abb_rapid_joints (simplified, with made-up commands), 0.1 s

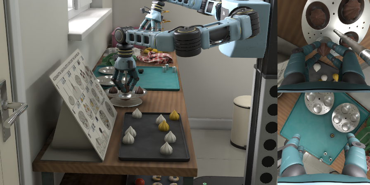R joints 76 82 -63 117 94 -83 90, 458 -314 220, 28 19 -94, 57 -82 0, 112, tips 19 -66 131, 19 66 131, -19 66 131, -19 -66 131. L joints 78 38 -82 83 -99 89 -100, 537 186 84, 0 0 -100, -81 -58 0, 15, tips 18 15 130, 19 -16 131, -19 -15 131, -19 15 130. Torso joints 653. Base. Camera 407 1781 564, 4 -95 -30, -100 -5 1
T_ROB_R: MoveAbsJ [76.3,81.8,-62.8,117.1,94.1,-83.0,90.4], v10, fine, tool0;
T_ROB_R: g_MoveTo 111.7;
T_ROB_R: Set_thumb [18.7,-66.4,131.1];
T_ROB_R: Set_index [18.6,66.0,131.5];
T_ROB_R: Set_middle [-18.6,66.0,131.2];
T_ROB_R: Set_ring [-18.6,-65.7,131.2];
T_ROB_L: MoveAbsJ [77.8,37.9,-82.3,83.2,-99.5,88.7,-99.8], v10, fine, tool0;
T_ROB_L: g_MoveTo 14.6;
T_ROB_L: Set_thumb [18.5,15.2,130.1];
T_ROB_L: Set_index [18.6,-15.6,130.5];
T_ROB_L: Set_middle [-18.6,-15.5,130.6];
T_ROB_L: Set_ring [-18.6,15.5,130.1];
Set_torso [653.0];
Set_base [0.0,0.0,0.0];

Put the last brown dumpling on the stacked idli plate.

T_ROB_R: Set_thumb [18.6,-67.2,131.1];
T_ROB_R: Set_index [18.6,66.2,131.5];
T_ROB_R: Set_middle [-18.6,65.6,131.3];
T_ROB_R: Set_ring [-18.6,-65.8,131.1];
T_ROB_L: MoveAbsJ [76.4,37.8,-83.0,82.7,-100.4,87.1,-100.0], v60, fine, tool0;
T_ROB_L: g_MoveTo 0.3;
T_ROB_L: Set_thumb [19.0,12.3,129.1];
T_ROB_L: Set_index [18.6,-11.1,129.2];
T_ROB_L: Set_middle [-18.6,-9.6,128.5];
T_ROB_L: Set_ring [-18.6,9.6,128.4];
Set_base [0.0,0.1,0.0];
